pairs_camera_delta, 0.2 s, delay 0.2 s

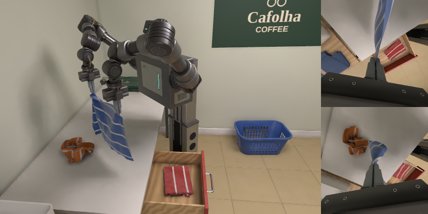R -405 -100 1320, 5 89 46, 81 -30 50, 2. L -204 19 1072, 4 89 46, 81 -30 50, 2. Base. Camera 1723, -4 -89 -46

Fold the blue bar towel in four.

R: position x=+0 y=+0 z=+0 grip=-2 | L: position x=+0 y=+0 z=+0 rotation rx=+0.0 ry=-0.1 rz=+0.0 grip=-1 | base forward=+0 left=+0 turn_left=+0.0
